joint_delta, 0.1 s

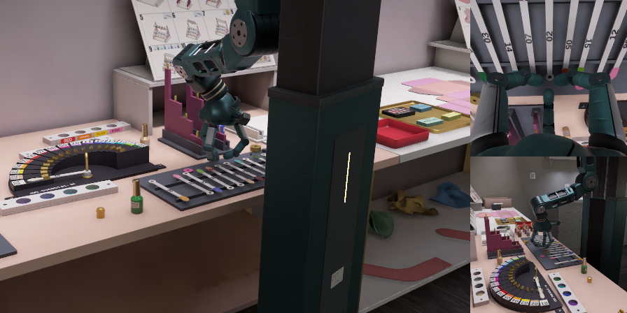R joints 17 -14 88 -34 -95 -60, 218 -102 34, -1 3 -100, 69 72 1, 20, tips 0 -18 137, 16 9 137, -15 9 136. Torso joints 835. Base. Camera -716 1043 564, 58 -75 -33, -78 -62 4

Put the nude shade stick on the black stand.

R497504485501508508501t500500500i500500500m501500500 B500500500
